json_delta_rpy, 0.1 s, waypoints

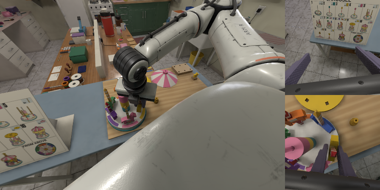R 330 -183 121, 15 -18 -97, -76 -65 0, 26. L 234 420 351, 65 0 -76, 0 -100 0, 128. Base. Head -37 52. Camera 130 -46 497, 49 -38 -78, -61 -80 0

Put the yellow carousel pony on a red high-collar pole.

{"right": {"position": {"x": 0.1, "y": 0.0, "z": 0.3}, "rotation": {"roll": 0.1, "pitch": 0.1, "yaw": 0.0}, "grip": 0.24}, "left": {"position": {"x": -0.6, "y": 0.3, "z": 0.1}, "rotation": {"roll": 0.0, "pitch": 0.2, "yaw": 0.0}}, "head": {"pan": 0.1, "tilt": 0.0}}
